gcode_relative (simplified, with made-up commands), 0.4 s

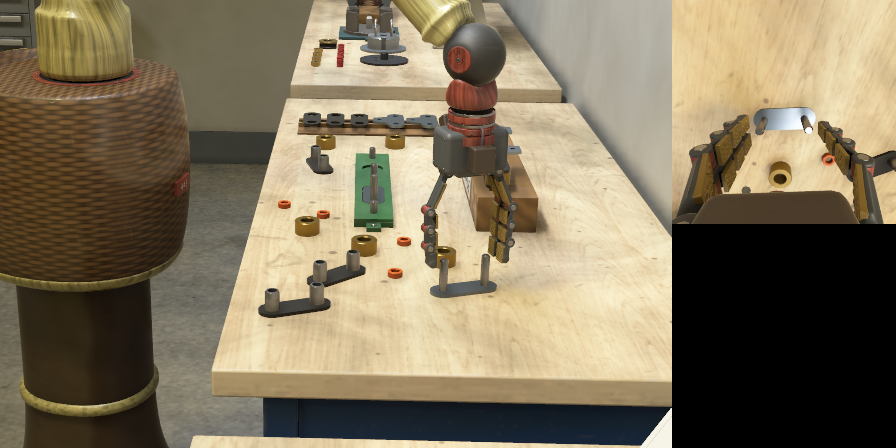R 732 -283 59, 1 1 -100, -85 -53 -1, 89. Base. Camera 891 -1743 623, -22 92 -34, 97 23 1

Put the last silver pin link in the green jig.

G91 G1 X0.1 Y-0.4 Z-15.1 A0.0 B0.1 C0.0 S64.0
